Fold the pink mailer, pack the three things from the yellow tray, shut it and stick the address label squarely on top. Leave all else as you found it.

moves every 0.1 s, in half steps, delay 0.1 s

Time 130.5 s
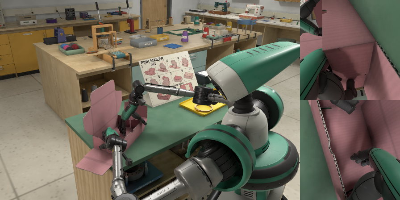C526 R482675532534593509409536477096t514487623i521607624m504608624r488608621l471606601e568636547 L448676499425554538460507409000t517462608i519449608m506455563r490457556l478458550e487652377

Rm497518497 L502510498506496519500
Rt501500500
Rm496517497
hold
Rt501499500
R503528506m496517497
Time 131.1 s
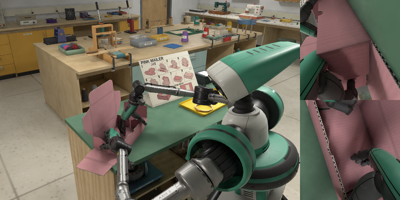C526 R482674531534593509409536477096t514487623i521607624m505607624r488608621l471606601e567636547 L448675498421548538461507408000t518463608i519449607m506455563r490457556l478458550e489654376

R503520506
R505516505501504488500 L500516504501502506500
R511518505501506488500m496516497 L503516508503506506500
R517518504501512490500 L506516515503512506500
R527520505501516490500m496513498 L509516521501516506500
R533520506501520490500m496509498 L511516525501518506500
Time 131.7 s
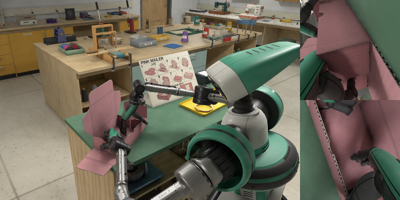C526 R484674531536593507409537481096t515486622i521607624m504615623r488608621l471606601e570636548 L449675500423548542456507411000t518463608i519449607m506455563r490457556l478458550e487652376

R537522508501522490500m496504500e524502517 L513516527502520504500
R535522508501522490500 L513516529502518504500i505517483
R533522508501518488500m497495503 L511516525502516504500
R527522507501514488500m498491504 L509516521502512504500
Rm498487505 L506516513502508504500
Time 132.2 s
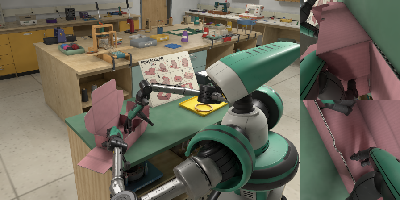C526 R491674531536593503407536494096t515486622i521607624m502626620r488608621l471606601e576636552 L451675504428547551445507417000t519465608i519449607m506455563r490457556l478458550e485648378

Rm499483506
Rm499481507
Rm500478507
Rm500477506
Rm500477504
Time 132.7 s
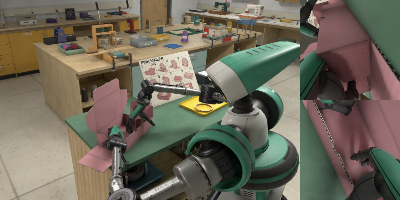C526 R492674531536593502407536496096t515486622i521607624m503617623r488608621l471606601e577637553 L452675506430547553443507418000t519464608i519450607m506455563r490457556l478458550e484647379

Rm500478503
R509518505499502488500m500483502
hold
R504514502m501504500 L498518502500502502500
Rt500501500i500496501m501509499r500497500l500499501 L498520502498502498500
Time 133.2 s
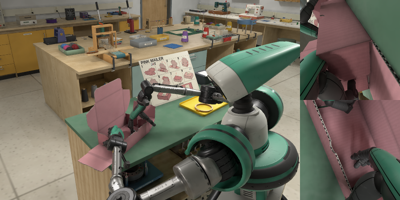C526 R493675532538593501407538497096t515486622i521609623m503593626r488608621l471606601e577637553 L452675506430547554443507418000t519464608i520450606m506455563r490457556l478458550e484647379

R504506502t500498498i500499499m501515497r500502499l500502498
R508492501t500498499m500511498r500499500l500501499
R516466500t500498500i500498501m500513498r500502499 L498518502
R521434504t500499500i500501500m500506500r499500500 Lt503480490i504516485
R521420510500500500500t500504502i500498502m500499501r500498501l501497502
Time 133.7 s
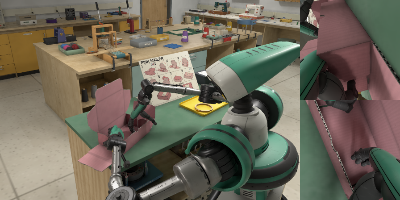C526 R494672531540592501408540497096t515485622i521608622m504608624r488608621l471607600e577636553 L452675506431549553442507419000t519464608i519450606m506455563r490457556l478458550e484646379

R518428512500498502500t500506502i500499501m500497501r500495501l501495503
R512444517501496510500t500515504i500493502m500493501r500494501l500495503
R507458521502492518500t500505501i500495501m500494500r500497500l500499501
R503466526501488526500i500492501r500495500l500497502
R502474530502484532500t500501499i500494500m500495500r500495500l500495503
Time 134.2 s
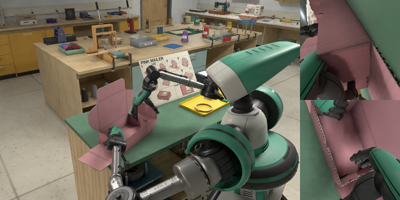C526 R498655535531595504405531494092t515495625i521602625m504603625r487603622l472602603e583631557 L453675506431549554442507419000t519464608i520450606m506455563r490457556l478458550e484646379

R502480532502484536500t500505500i500493501m500495500r500495500l500493503
R502484532502482538500i500494500m500494500r500495500l500496502
R500486534500482536500t500505500i500494500m500495500r500495500l500498501e565514519
R500486536498480536500t500505500i500495500m500494500r500494500l501496502
R500488536498480534500t500505500i500494500m500490500r500495500l501492503
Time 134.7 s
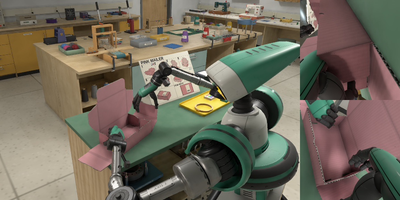C526 R498649543499600507402501480078t515500624i521591625m504595625r488594621l472596607e598634562 L453675506431549554442507419000t519464608i520450606m506455563r490457556l478458550e484646379

R502488536496478533500t500505500i500494500m500494500r500494500l500496502
R506488537495474527500t500505500i500495500m500495500r500495500l500496501
R509488539495472525500t500505500i500495500m500495500r500494500l500496500
R511488539497468523500t500504500i500495500r500495500l500497500
R515490541496466521500t500505500i500495500m500495500r500494500l499500499
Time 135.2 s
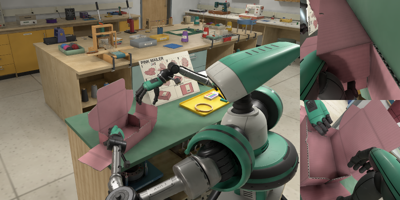C526 R498646552473596501412476459062t515508624i521583625m504585625r488586621l473584611e609638563 L453676506431549554442507419000t519464608i520450606m506455563r490457556l478458550e484646379

R518494546494466519500t500509500i500495500m500495500r500495500l499496498
R520502552494468519500t500505500i500495500m500495500r500495500
R527524561490472519500t500508500i500495500m500495500r500495500 Lt503480489i504516486
R535552572486474518500t500504500i500495500m500495500r500495500l500499499
R529556561488482514500t500504500i500496500m500495500r500495500l500496500
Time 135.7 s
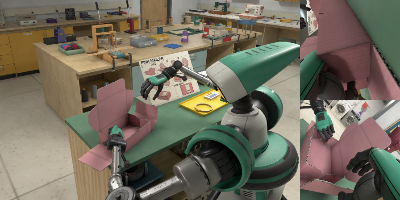C526 R504646564458590486432458440045t515517624i521576625m504578625r488578621l473579609e611644562 L453676506431549554442507419000t518464608i520450606m506455563r490457556l478458550e484646379

R514534533t500504500m500495500r500496500
Rt500507499i500497500m500499500
Rt500501500i500499500m500498500
Rt500505499i500497500m500498500
Rt500498500i500501500m500499500
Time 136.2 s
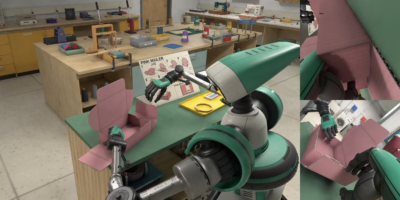C526 R507652570455587480437453438034t515522624i521571625m504573625r488573621l473575609e611646561 L453676506431549554442507419000t518464608i520450606m506455563r490457556l478458550e484646379

hold
R496502502
R495504505
hold
hold
